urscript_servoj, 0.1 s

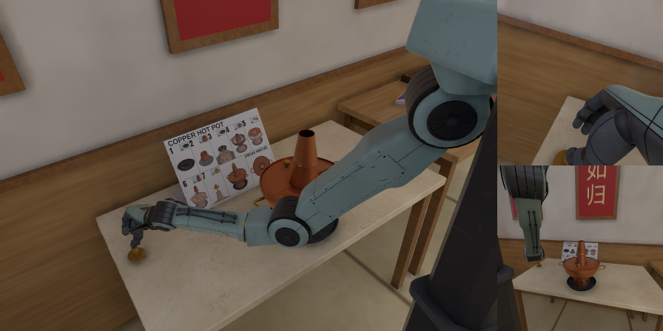R joints -56 32 56 -30 -42 65, 556 615 95, 13 39 -91, 96 16 21, 34, tips 20 30 149, 31 83 150, 8 83 150, -13 48 80. Torso joints 647. Base. Camera -330 457 911, 79 -22 -57, -31 -95 -6
servoj([-0.9723, 0.5672, 0.9722, -0.5226, -0.7307, 1.1419])
rq_move(181)
set_thumb([0.020, 0.030, 0.149])
set_index([0.031, 0.083, 0.150])
set_middle([0.008, 0.083, 0.150])
set_ring([-0.013, 0.048, 0.080])
set_torso([0.647])
set_base([0.000, 0.000, 0.0000])

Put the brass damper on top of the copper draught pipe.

servoj([-0.9725, 0.5629, 1.0063, -0.5070, -0.7563, 1.1207])
rq_move(180)
set_middle([0.008, 0.082, 0.150])
set_torso([0.621])
set_base([0.000, 0.000, -0.0001])
